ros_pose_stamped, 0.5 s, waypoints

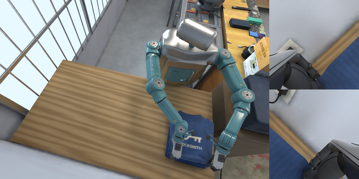R 732 -31 77, 15 -2 -99, 98 -11 15, 2, tips 20 31 125, 22 50 126, 5 46 125. L 757 193 78, 14 -1 -99, -98 12 -14, 1, tips 13 -33 124, 21 -49 125, 3 -50 126. Base. Camera 839 -304 1045, -49 -3 -87, -13 99 4
right_pose: {position: {x: 0.7319, y: -0.0313, z: 0.0773}, orientation: {x: 0.744, y: 0.664, z: 0.050, w: 0.056}}
right_gripper: {position: 0.0020}
right_thumb: {thumb_x: 0.0197, thumb_y: 0.0313, thumb_z: 0.1247}
right_index: {index_x: 0.0217, index_y: 0.0502, index_z: 0.1256}
right_middle: {middle_x: 0.0046, middle_y: 0.0464, middle_z: 0.1253}
left_pose: {position: {x: 0.7574, y: 0.1927, z: 0.0776}, orientation: {x: -0.663, y: 0.745, z: -0.053, w: 0.049}}
left_gripper: {position: 0.0011}
left_thumb: {thumb_x: 0.0131, thumb_y: -0.0334, thumb_z: 0.1243}
left_index: {index_x: 0.0213, index_y: -0.0487, index_z: 0.1252}
left_middle: {middle_x: 0.0034, middle_y: -0.0502, middle_z: 0.1261}
base: {forward: 0.0000, left: 0.0000, turn_left: 0.000}

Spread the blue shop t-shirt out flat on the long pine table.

right_pose: {position: {x: 0.7440, y: -0.0317, z: 0.0693}, orientation: {x: 0.744, y: 0.664, z: 0.051, w: 0.058}}
right_gripper: {position: 0.0000}
right_thumb: {thumb_x: 0.0198, thumb_y: 0.0728, thumb_z: 0.1043}
right_index: {index_x: 0.0169, index_y: 0.0220, index_z: 0.1092}
right_middle: {middle_x: 0.0052, middle_y: 0.0329, middle_z: 0.1167}
left_pose: {position: {x: 0.7696, y: 0.1922, z: 0.0696}, orientation: {x: -0.663, y: 0.745, z: -0.059, w: 0.052}}
left_gripper: {position: 0.0000}
left_thumb: {thumb_x: 0.0205, thumb_y: -0.0745, thumb_z: 0.1033}
left_index: {index_x: 0.0174, index_y: -0.0229, index_z: 0.1107}
left_middle: {middle_x: 0.0054, middle_y: -0.0358, middle_z: 0.1177}
base: {forward: 0.0000, left: -0.0004, turn_left: 0.000}
